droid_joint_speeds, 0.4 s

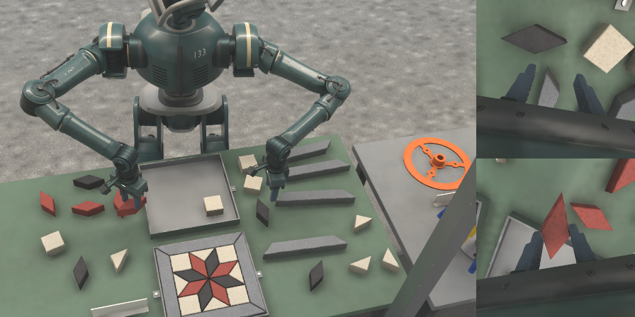R joints 100 38 -118 106 -89 67 -77, 436 -163 109, 1 0 -100, -60 -80 0, 40. L joints 59 66 -74 116 -107 83 -36, 386 293 82, 1 0 -100, -100 -9 -1, 57. Torso joints 424. Base. Camera 1531 1 1584, -65 10 -76, 8 100 6

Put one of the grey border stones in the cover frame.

[-0.09, -0.47, 0.12, 0.14, -0.10, 0.00, 0.61, 0.74, -0.12, 0.48, 0.05, -0.25, 0.18, -0.28, -0.76, 0.48, 0.000, 0.000, 0.000, 0.000]
